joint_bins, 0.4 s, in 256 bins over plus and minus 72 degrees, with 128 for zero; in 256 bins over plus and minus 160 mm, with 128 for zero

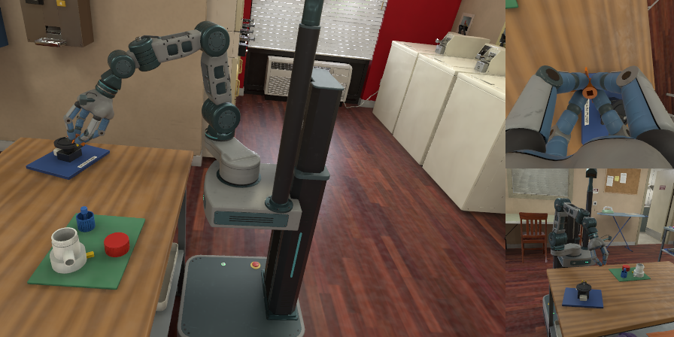R joints 63 -88 3 109 2 35 82, 566 41 170, 50 20 -84, 49 -87 8, 12, tips 0 -15 156, 16 0 157, 0 16 157, -15 0 157. Torso joints 495. Base. Camera 150 1061 671, -11 -87 -49, -99 7 11

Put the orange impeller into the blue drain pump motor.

114 165 161 72 125 185 122 1 128 128 128 128 128 128 128 128 128 128 128 128 128 128 128 128
